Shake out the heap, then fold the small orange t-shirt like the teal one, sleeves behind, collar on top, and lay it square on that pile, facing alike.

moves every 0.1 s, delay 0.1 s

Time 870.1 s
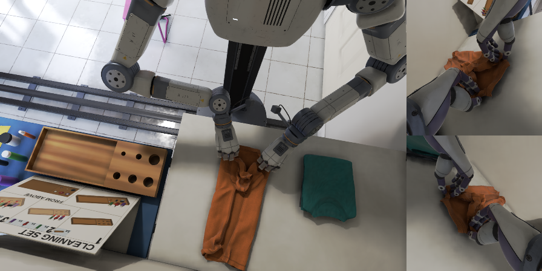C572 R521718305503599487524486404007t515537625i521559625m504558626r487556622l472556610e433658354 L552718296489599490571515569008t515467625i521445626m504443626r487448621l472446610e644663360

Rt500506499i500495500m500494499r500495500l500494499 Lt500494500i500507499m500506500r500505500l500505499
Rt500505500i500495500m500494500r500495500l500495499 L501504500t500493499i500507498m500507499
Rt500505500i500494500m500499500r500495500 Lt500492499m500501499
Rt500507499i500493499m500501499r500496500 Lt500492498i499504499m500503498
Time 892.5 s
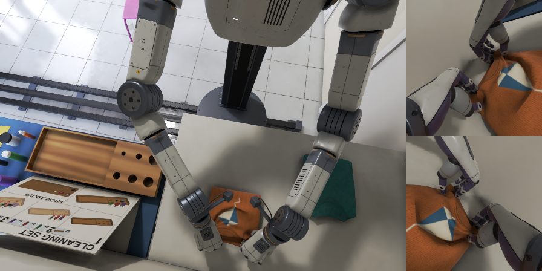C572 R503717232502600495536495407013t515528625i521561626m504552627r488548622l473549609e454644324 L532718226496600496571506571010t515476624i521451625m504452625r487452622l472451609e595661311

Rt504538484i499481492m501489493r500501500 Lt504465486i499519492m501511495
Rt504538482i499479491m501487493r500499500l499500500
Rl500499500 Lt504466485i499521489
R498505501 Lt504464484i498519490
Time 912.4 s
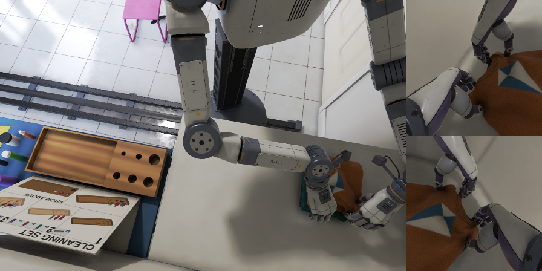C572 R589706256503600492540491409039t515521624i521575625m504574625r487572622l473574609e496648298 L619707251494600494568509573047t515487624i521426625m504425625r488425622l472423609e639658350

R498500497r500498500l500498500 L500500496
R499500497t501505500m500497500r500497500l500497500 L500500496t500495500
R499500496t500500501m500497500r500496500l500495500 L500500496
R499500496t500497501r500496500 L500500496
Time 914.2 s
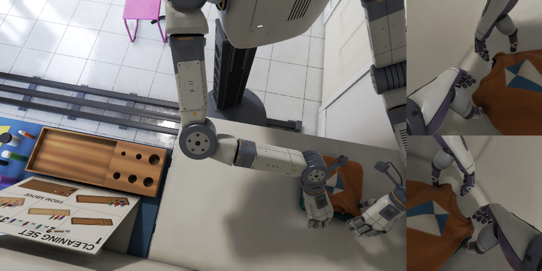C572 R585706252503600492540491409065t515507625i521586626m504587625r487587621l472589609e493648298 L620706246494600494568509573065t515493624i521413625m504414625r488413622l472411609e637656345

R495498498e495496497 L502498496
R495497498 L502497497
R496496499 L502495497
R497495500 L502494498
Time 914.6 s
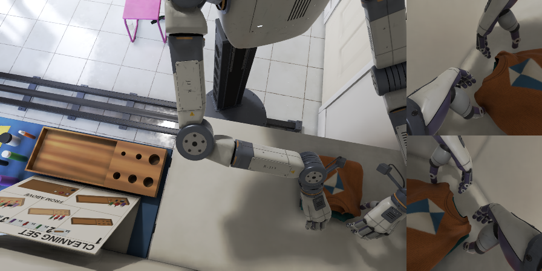C572 R583705251503600492540491409065t515507625i521586626m504587625r487587621l472589609e491646297 L621706245494600494568509573065t515493624i521413625m504414625r488413622l472411609e637654344

R498493500 L502493499
R498491500 L501491500
R499488500 L501488500
R499486500 L501485500
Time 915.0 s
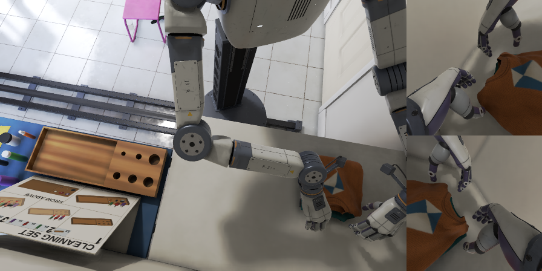C572 R583702251503600492540491409065t515507625i521586626m504587625r487588621l472589609e490645296 L622702245494600494568509573065t515493624i521413625m504414625r488413622l472411609e638654344

R500483501 L501483500
R500481501 L500481501
R500478502 L500479501
R500478502e498490493 L501478502
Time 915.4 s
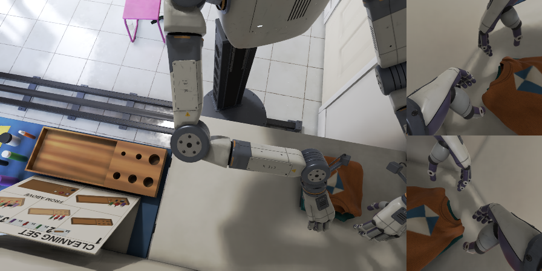C572 R582696252503600492540491409065t515507625i521586626m504587625r487588621l472589609e489643294 L622696245494600493568509573065t515493624i521413625m504414625r488413622l472411609e640652344

R501479503 L501478503
R501481503 L501481504
R501484503 L501484503
R500488502 L500489502
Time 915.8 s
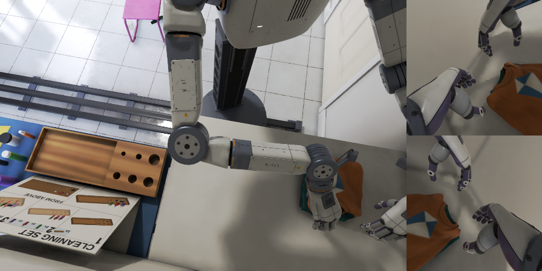C572 R583688253503600492540491409065t515507625i521586626m504587625r487588621l472589609e488640292 L622687246494600493568509573065t515493624i521413625m504414625r488413622l472411609e643651345

R500492501 L500492501
R500495500 L500496500
L500498500
hold
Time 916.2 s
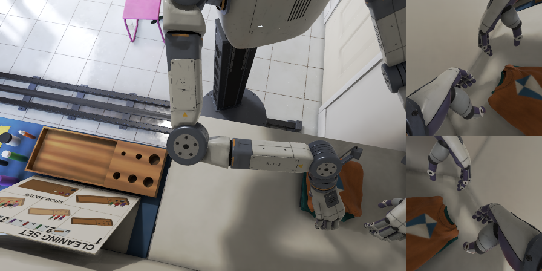C572 R583685253503600492540491409065t515507625i521586626m504587625r487588621l472589609e488639292 L622685246494600493568509573065t515493624i521413625m504414625r488413622l472411609e643651345

hold
L500500500
R500501501
R501505504500497500500
R501511508501493500500
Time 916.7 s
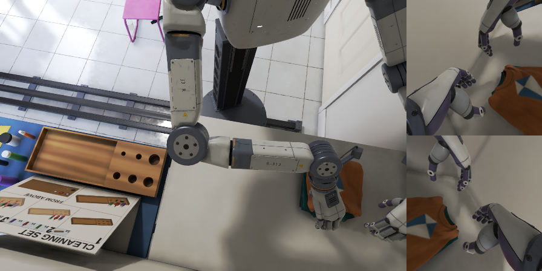C572 R583685254503600492541491409065t515507625i521586626m504587625r487588621l472589609e488639292 L622685246494600494568509573065t515493624i521413625m504414625r488413622l472411609e643651345

R502518514501489501500
R502522518501485501500
R503525520501484501500e492505503
R502525519502484501500e492504503
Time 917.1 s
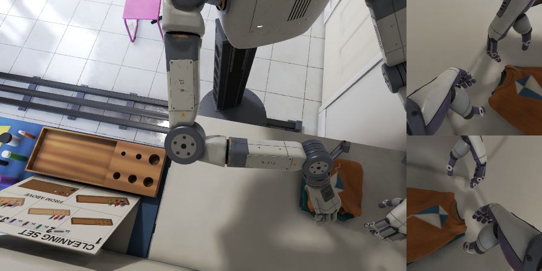C572 R584693260503600494556493418065t515507625i521586626m504587625r487588621l472589609e485642293 L622685246494600494568509573065t515493624i521413625m504414625r488413622l472411609e643651345

R503521516501487500500e495503502
R502516512501490500500e496503502
R501509507501494500500
R500503502
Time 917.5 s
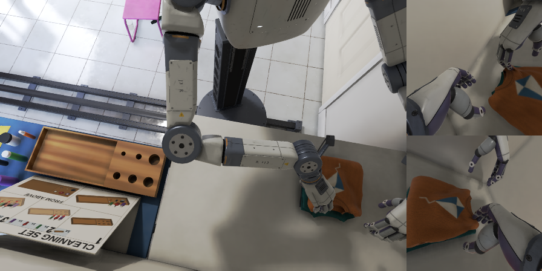C572 R585700265503600496568495427065t515507625i521586626m504587625r487588621l472589609e484643294 L622685246494600494568509573065t515493624i521413625m504414625r488413622l472411609e643651345

hold
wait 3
R500502500
R500504500
R500506500
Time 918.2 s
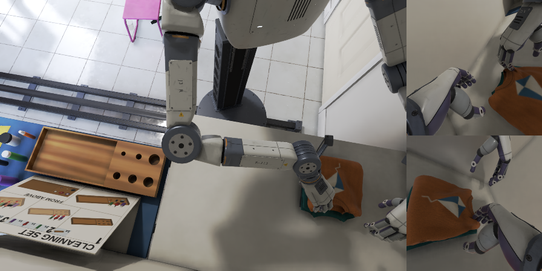C572 R585700265504600496568495427065t515507625i521586626m504587625r487588621l472589609e483643294 L622684246494600494568509573065t515493624i521413625m504414625r488413622l472411609e643651345

R500506500
R500506500
R500506500
R500506500
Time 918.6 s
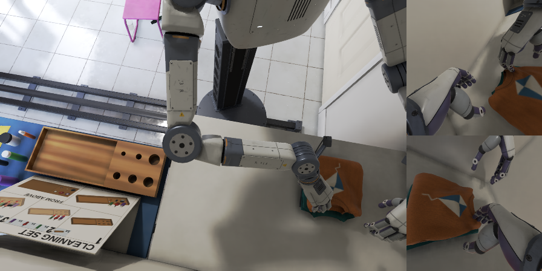C572 R585703265504600497568495427065t515507625i521587626m504587625r487588621l472589609e484644295 L622684246494600494568509573065t515493624i521413625m504414625r488413622l472411609e643651345

R500506500
R500506500
R500507501
R500507501
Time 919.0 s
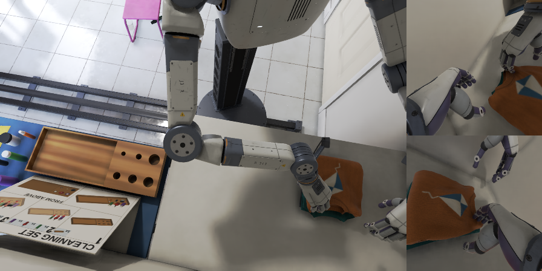C572 R585705265504600496568495427065t515507625i521587626m504587625r487588621l472589609e484645296 L622684246494600494568509573065t515493624i521413625m504414625r488413622l472411609e643651345

R500507500
Ri501500499
R500503500
R500500500
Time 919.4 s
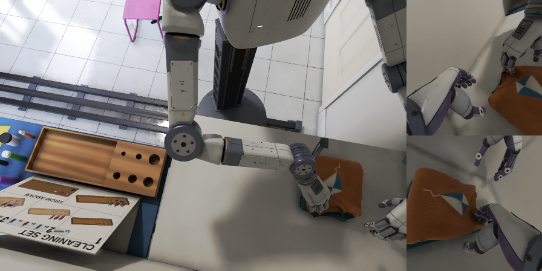C572 R585706265504600496568494427065t515507625i521587625m504587625r487588621l472589609e484646296 L622684246494600493568509573065t515493624i521413625m504414625r488413622l472411609e643651345

hold
hold
Ri500499501
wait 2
R498501500
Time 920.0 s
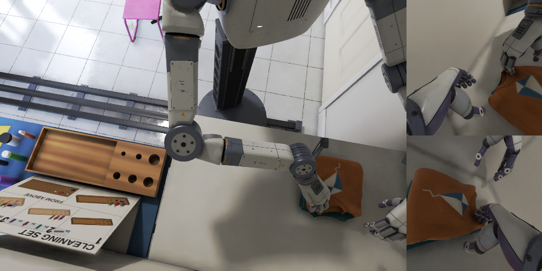C572 R585706266504600496568495427065t515507625i521587625m504587625r487588621l472589609e484646296 L622684246494600494568509573065t515493624i521413625m504414625r488413622l472411609e643651345

R497501500
R496501500
R496500499i499498500
R496500499
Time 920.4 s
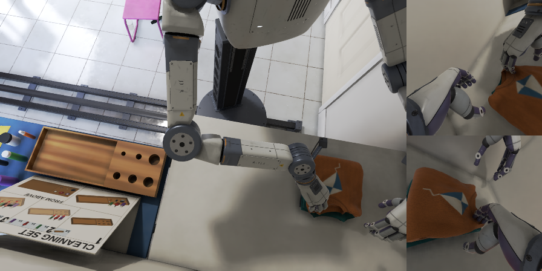C572 R583706266504600496568495427065t515507625i521587626m504587625r487588621l472589609e483646296 L622684246494600494568509573065t515493624i521413625m504414625r488413622l472411609e643651345

R496500499
R496501499
R496501499
R496500500
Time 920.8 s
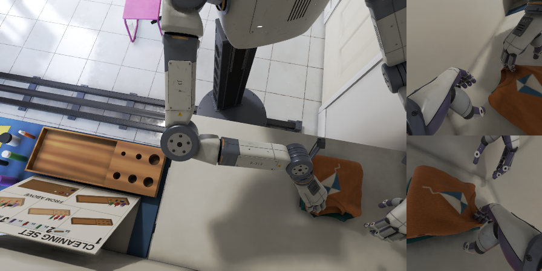C572 R582706265504600496568495427065t515507625i521586625m504587625r487588621l472589609e482646296 L622684246494600494568509573065t515493624i521413625m504414625r488413622l472411609e643651345

R496499500
R497497500
R497495499i500499500
R498492499
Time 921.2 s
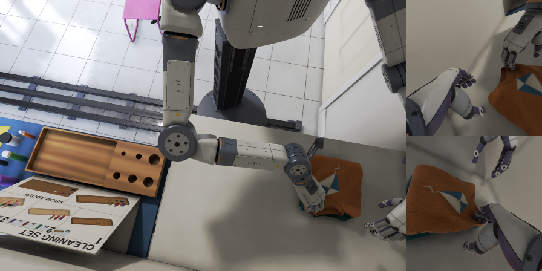C572 R581705265504600496568495427065t515507625i521586626m504587625r487588621l472589609e480645296 L622684246494600494568509573065t515493624i521413625m504414625r488413622l472411609e643651345

R499490500i501500500
R500486501i500501500
R500483500i500501500
R500481500
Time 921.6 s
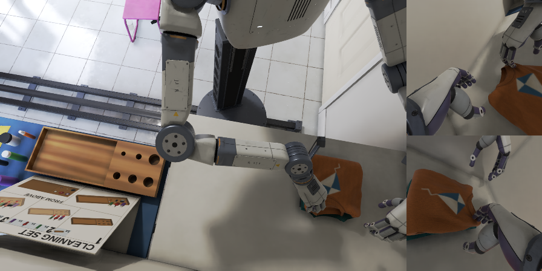C572 R580700265504600496568495427065t515507625i521586626m504587625r487588621l472589609e479643295 L622684246494600494568509573065t515493624i521413625m504414625r488413622l472411609e643651345

R500480500
R500483500
R500486500
R500490500
